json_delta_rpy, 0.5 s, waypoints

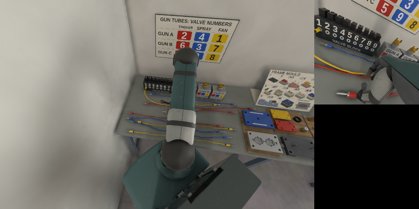R 421 -314 65, 20 16 -97, 43 -90 -6, 12, tips 17 28 106, 17 66 108, 6 43 74. Base. Head -37 55. Camera -3 130 953, 46 -34 -82, -60 -80 0

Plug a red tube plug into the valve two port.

{"arm": {"position": {"x": -33.3, "y": -8.6, "z": -20.0}, "rotation": {"roll": -4.5, "pitch": 3.1, "yaw": 3.8}, "thumb": {"thumb_x": -0.5, "thumb_y": -0.3, "thumb_z": 0.1}, "index": {"index_x": -0.2, "index_y": -0.2, "index_z": 0.0}, "middle": {"middle_x": 0.4, "middle_y": 0.6, "middle_z": -0.6}}, "base": {"forward": -0.3, "left": 0.0, "turn_left": 0.0}}
